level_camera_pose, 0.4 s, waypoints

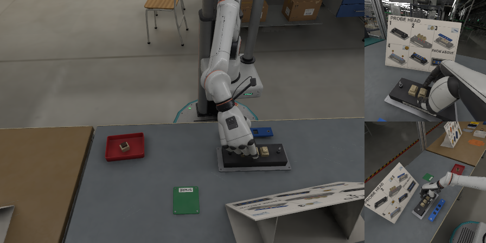R 236 773 537, 48 88 1, 1 0 -100, 19, tips 22 38 177, 22 94 178, 10 64 90, -15 61 80, -31 59 73. Base. Camera 840, -3 75 66, 100 4 0
R559693384548588501501500400019t500500500i500500500m500500500r500500500l500500500 B500500500

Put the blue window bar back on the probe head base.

R559684386541591501501500400027t500494500i500506500m499498514r500497510l501496510
